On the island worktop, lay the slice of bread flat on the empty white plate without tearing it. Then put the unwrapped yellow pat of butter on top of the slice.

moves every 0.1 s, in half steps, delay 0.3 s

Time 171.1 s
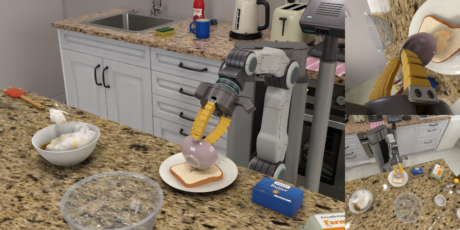C524 R509619480452565441526575561009e576604564

hold
hold
hold
hold
hold
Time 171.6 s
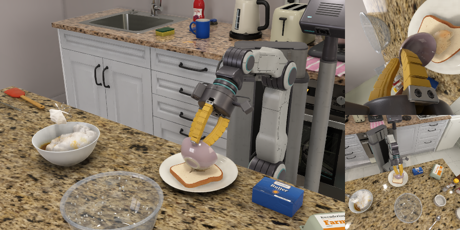C524 R509619479453567442528573562009e575604562

R500498500
hold
R500500500502500500500
hold
R498500498
R498496498
R499492496502500498500
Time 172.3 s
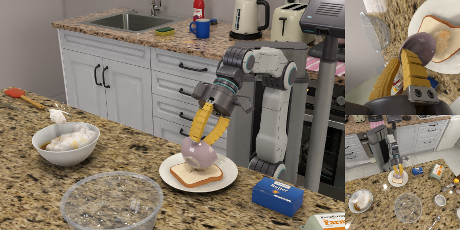C524 R509619479454567442527573562009e575604562

R497486494504498499500
R493482491508496499500
R489478490514492500500
R487476488516488502500
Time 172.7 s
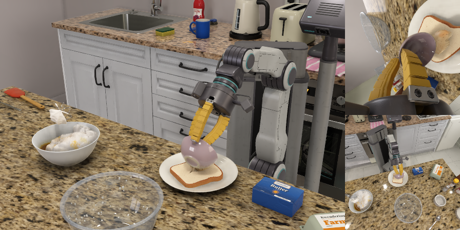C524 R509618479454568443528572563009e573604560

R489482489514488504500
R493488491510492503500
R495494495506496501500
hold
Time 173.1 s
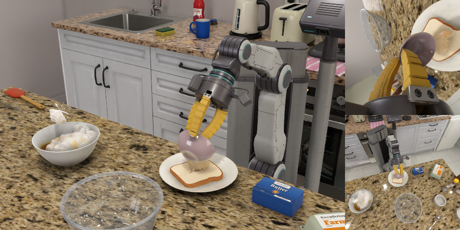C524 R507613477457573447523566572009e567604552

hold
hold
R493500505505492507500
R485500510512482516500
